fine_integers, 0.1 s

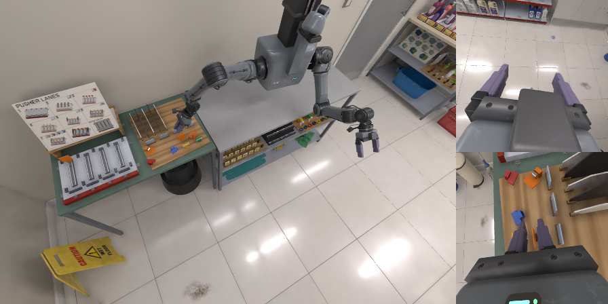R 84 -730 986, 13 -63 -77, -98 -20 0, 24. L 675 219 1146, 78 0 -62, 0 -100 0, 94. Base. Camera 921 -723 2075, -46 20 -87, 33 94 4
8401,-73016,98629,20195,-16486,7336,2383,67467,21940,114637,-28288,23,-13656,9400,0,0,0

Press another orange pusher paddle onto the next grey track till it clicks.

8724,-72292,97331,20219,-16501,7332,2383,67435,21943,114659,-28293,24,-13661,9400,-1,-10,-1
